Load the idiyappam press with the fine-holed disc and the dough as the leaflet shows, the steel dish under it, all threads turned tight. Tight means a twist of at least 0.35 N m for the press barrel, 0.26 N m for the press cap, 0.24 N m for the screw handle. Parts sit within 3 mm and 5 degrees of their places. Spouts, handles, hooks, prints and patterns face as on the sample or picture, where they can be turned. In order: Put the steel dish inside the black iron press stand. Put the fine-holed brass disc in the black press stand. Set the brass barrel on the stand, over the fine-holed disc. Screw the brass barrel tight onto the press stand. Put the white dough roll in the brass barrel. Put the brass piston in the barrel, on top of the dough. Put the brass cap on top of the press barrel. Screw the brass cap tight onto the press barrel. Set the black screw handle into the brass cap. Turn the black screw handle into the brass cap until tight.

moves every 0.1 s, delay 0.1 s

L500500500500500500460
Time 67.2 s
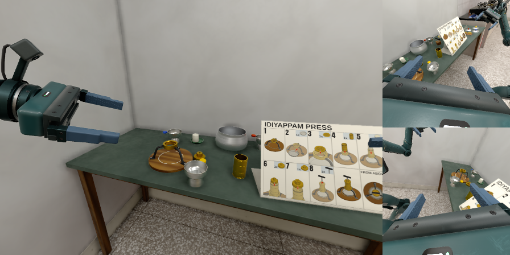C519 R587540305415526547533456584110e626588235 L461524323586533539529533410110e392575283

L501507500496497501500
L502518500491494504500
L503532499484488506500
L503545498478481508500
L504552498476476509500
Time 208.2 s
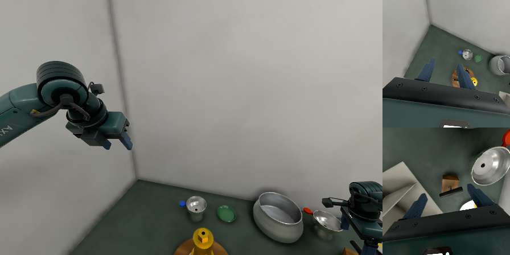C519 R649641337515599497526499597098e623566269 L447550343502582558600500497053e388545285

R510503501499493500500
hold
hold
hold
R502507499500501500500
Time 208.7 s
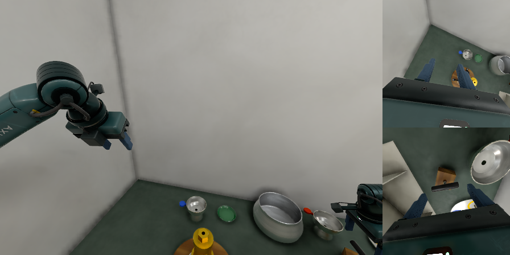C519 R653642337515599497517500599098e622567270 L447550343502582558600500497053e388545285

R504515497500502500500
R505521496500502500500
R505523497500502500500
R503519499
R501512499
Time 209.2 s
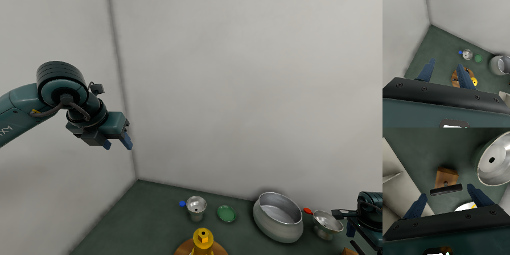C519 R655651336515599496520500598098e619572273 L447550343502582558600500497053e388545285

R501507500
R501505500
hold
hold
R500500500500500500460
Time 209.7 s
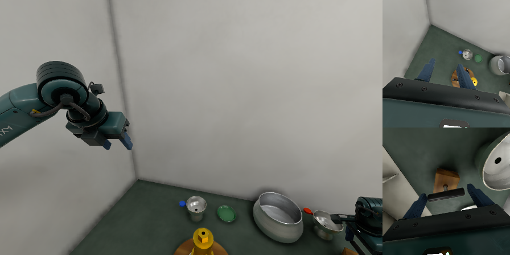C520 R655655336515599497520500598098e618573274 L447550343502582558600500497053e388545285

R500500500500500500460
R500500500500500500460
R500500500500500500460
R500500500500500500490
R500500500500500500490
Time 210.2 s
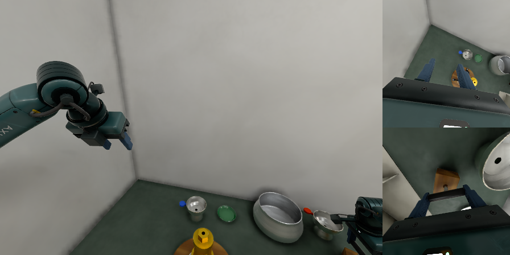C519 R655655336515599497520500598079e618573274 L447550343502582558600500497053e388545285

R500500500500500500490
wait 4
R500489500
R500477500
R499466500
R495461500500498500500
R481463500500494500500
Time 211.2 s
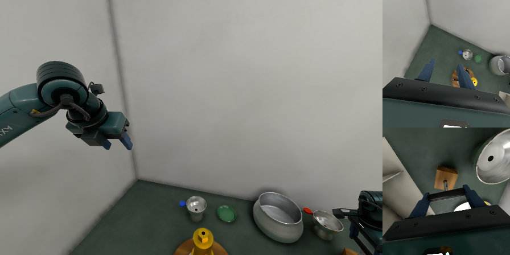C519 R655644336515599497520500598079e623566269 L447550343502582558600500497053e388545285

R467468499500490501500
R457474498499487502500e510484486
R453478498499486502500
R451480498499485502500
R451481498499485502500
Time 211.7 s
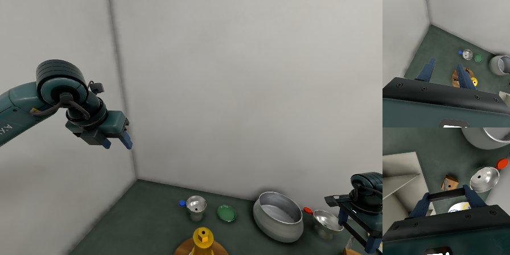C520 R634627335514599500499500600079e628558262 L447549343502582558600500497053e389544285

R451481499500485501500
R451480499500485501500
R451480499500485502500
R451481498499485501500
R451481498499485501500
